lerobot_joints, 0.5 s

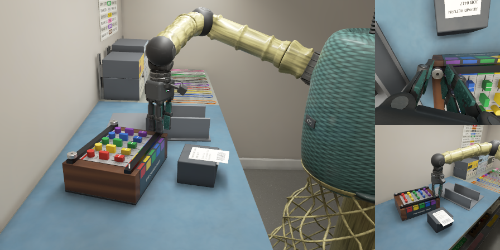R joints 109 33 76 108 -75 -82 -69, 683 -35 127, 0 0 -100, 62 78 0, 28. Torso joints 573. Base. Camera 708 902 511, -11 -92 -38, -99 10 4
{"j1.pos": 109.5, "j2.pos": 33.3, "j3.pos": 76.2, "j4.pos": 108.1, "j5.pos": -75.4, "j6.pos": -82.5, "j7.pos": -69.5, "grip.pos": 25, "t1.pos": 572.9, "forward.pos": 0.0, "left.pos": 0.0, "turn_left.pos": 0.0}

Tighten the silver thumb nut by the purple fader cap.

{"j1.pos": 106.2, "j2.pos": 34.1, "j3.pos": 80.2, "j4.pos": 108.5, "j5.pos": -77.8, "j6.pos": -84.9, "j7.pos": -128.8, "grip.pos": 25, "t1.pos": 573.6, "forward.pos": 0.0, "left.pos": 0.0, "turn_left.pos": 0.0}
